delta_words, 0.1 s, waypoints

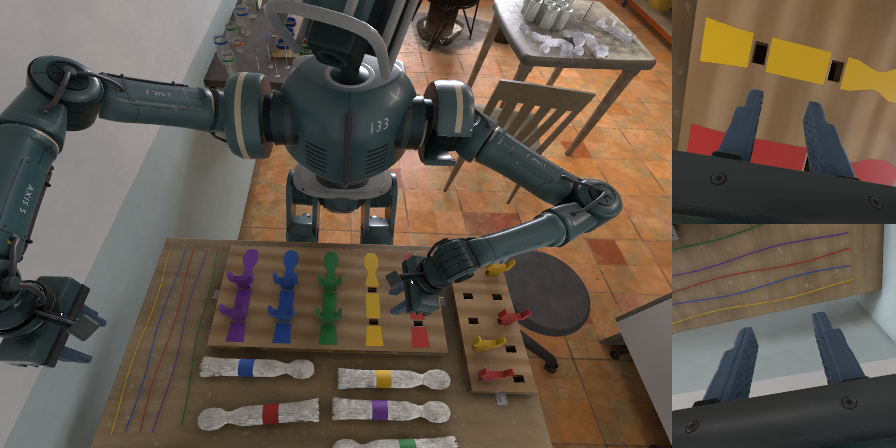R -382 550 146, 0 100 1, -2 1 -100, 46. L 151 710 277, -34 94 1, 2 0 100, 34. Base. Camera 771, 2 83 56, 100 -2 0

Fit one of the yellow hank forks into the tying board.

R right 0 tipaway 0 L right 42 up 13 near 34 tipaway 0 B500500500
